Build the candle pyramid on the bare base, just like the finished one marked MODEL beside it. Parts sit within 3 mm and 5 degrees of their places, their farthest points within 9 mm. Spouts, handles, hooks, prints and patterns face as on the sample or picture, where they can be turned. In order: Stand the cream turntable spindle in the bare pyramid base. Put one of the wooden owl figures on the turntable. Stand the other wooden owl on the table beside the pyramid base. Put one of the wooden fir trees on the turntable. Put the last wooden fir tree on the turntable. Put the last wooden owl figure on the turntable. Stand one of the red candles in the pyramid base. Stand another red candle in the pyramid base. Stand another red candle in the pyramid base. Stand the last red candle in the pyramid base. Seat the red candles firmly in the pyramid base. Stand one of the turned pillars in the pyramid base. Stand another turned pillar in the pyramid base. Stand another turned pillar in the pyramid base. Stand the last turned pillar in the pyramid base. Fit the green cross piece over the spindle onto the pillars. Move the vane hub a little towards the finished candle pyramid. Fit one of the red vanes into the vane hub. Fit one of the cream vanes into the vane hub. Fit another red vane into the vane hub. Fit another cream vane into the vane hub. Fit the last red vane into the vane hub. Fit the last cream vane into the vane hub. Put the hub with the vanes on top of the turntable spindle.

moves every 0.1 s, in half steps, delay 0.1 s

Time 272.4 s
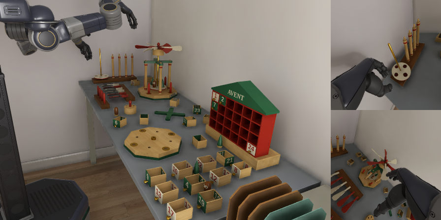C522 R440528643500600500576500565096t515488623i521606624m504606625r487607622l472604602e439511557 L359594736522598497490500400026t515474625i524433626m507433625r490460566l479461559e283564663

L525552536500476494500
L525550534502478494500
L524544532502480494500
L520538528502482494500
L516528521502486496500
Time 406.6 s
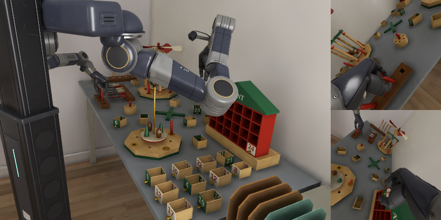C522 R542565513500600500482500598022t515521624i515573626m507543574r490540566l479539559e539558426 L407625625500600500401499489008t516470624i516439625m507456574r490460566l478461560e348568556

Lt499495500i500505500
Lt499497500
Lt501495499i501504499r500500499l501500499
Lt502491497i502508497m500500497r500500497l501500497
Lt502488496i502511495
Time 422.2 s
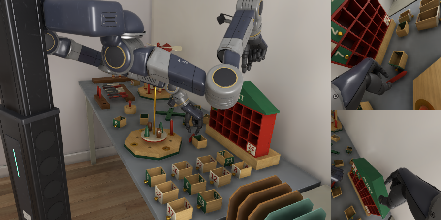C522 R577550489500600500557500582022t515521624i515573626m507543574r490540566l479539559e538547412 L537633524502600508405499530008t515470625i515437626m506457574r490460565l479461559e438561544

Li500495499
Li500499500
Lm500500501
hold
L498494498
L500492498500500498500
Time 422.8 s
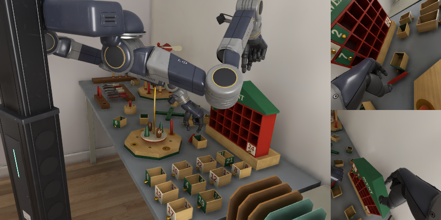C522 R577550489500600500557500582022t515521624i515573626m507543574r490540566l479539559e538546411 L537631524502600508405499530016t515475625i515431626m506457574r490460566l478461559e438559545

hold
hold
hold
L494516502500504498500
L494534504502506498500
L496538504502504498500
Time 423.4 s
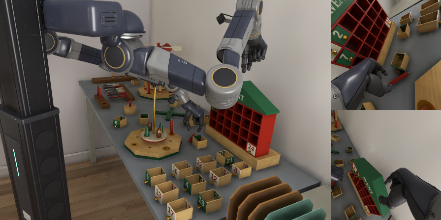C522 R577550489500600500557500582022t515521624i515573626m507543574r490540566l479539559e538546411 L537632524503600508405500531016t515475625i515431626m506457574r490460566l478461559e438560545

L496532504t500495500i500505500
L496520502t500494500i500506500
Lt500494500i500506500
L496502500t500494500i500507500
Lt501494500i501507500
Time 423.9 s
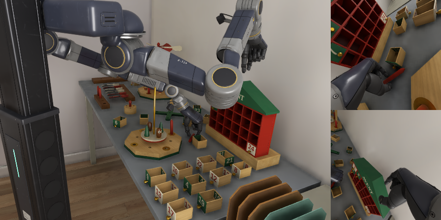C522 R577550489500600500557500582022t515521624i515573626m507543574r490540566l479539559e538546411 L537639525504600509406501533010t514471625i515436626m506457575r490460566l478461559e438564542

Lt501493499i501507499
Lt501492499i501507499
Lt500496499i500503499
Lt501491497i501506498m500500499l501500499
Lt502487496i502510496m500500497r500500497l501500497
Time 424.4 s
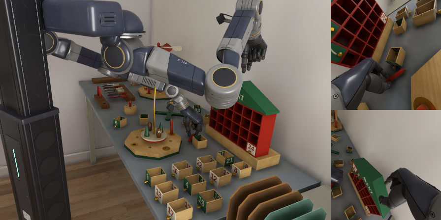C522 R577550489500600500557500582022t515521624i515573626m507543574r490540566l479539559e538547412 L537639525504600509406500533003t514468625i516443626m506457575r490460566l478461559e438564542

Lt502485496i502512496
Lm500500497r500500497
Lm500500497r500500497l501499497
L496500500t502487496m500500497
L496486500
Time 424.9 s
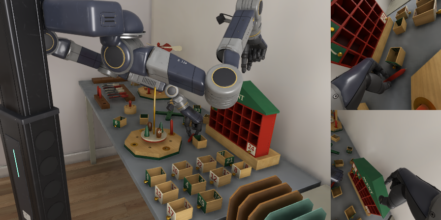C522 R577550489500600500557500582022t515521624i515573626m507543574r490540566l479539559e538547411 L537639525504600509406501533002t514466625i516444626m506456571r490460562l479461556e438564542

L496474500m500500497r500499497l500500498
L498476500
hold
Lm500500497r500499498l500499498
hold
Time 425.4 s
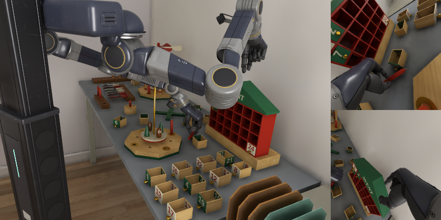C522 R577550489500600500557500582022t515521624i515573626m507543574r490540566l479539559e538546411 L537635525504600509406501533001t515466625i516443626m506456567r490460558l479460553e438562544

L494496502
L485480515498502500500m500499498r499499499l500499499
L471464534498504502500
L456462555500508502500e460484549
L442470572500510502500m500500499r500498499e448490554
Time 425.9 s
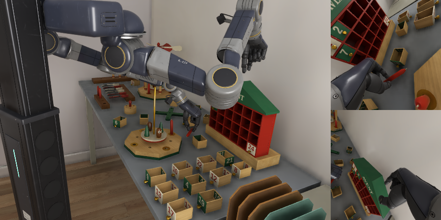C522 R577550489500600500557500582022t515521624i515573626m507543574r490540566l479539559e538546411 L534632529503600508406500534002t515466625i516443626m506455564r490458556l478458551e434561548

L436484581498508502500e442502548
L435498583498508502500e443510536
L438516577500510502500
L445530568500510504500
L458534551
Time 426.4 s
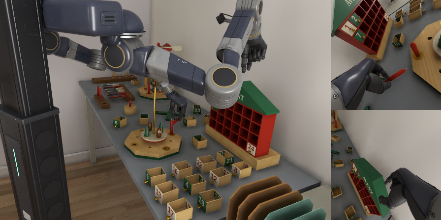C522 R577550489500600500557500582022t515521624i515573626m507543574r490540566l479539559e538546411 L518629550503600508410499543002t515466625i516443626m506455563r490457556l478458551e418562560

L473530532500504502500
L487516515
L494504504
hold
hold
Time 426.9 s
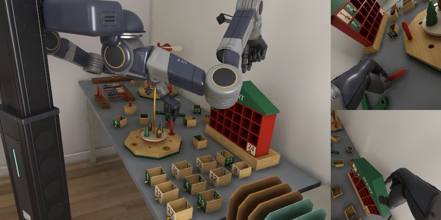C522 R577550489500600500557500582022t515521624i515573626m507543574r490540566l479539559e538546411 L512636558501600507411498546002t515466625i516443626m506455563r490457556l478458551e415566560

L498510500500498500500
L498520500
L498514500498500498500
L498504498498500498500t501491497i501509497
Lt500497499i500503499
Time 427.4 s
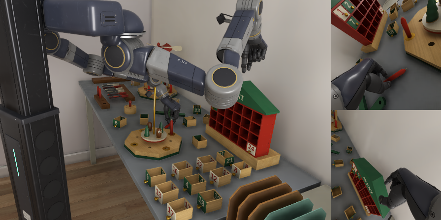C522 R577550489500600500557500582022t515521624i515573626m507543574r490540566l479539559e538546411 L512639558502600506411499545002t515466625i516443626m506455563r490457556l478458551e415568559

L498498500t500501500i500499500
Lt500502500i500498500
Lt500503500i499497500
Lt500503500i499497500
hold
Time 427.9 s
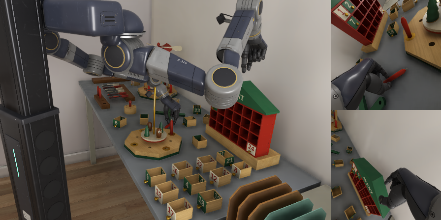C522 R577550489500600500557500582022t515521624i515573626m507543574r490540566l479539559e538546411 L512639558502600506411499545006t514469625i516441626m506455563r490457556l478458551e415568559

Lt501500500i500498500m500501505r500502504l500501504
L496496498t501501500i500496500m500501504l500501503
L496478498t501504500i500493500m500501508r500502507l501502506
L496460498m500500504r500501504l500500503e497478516
L496458498m500499504r500500504l500499503
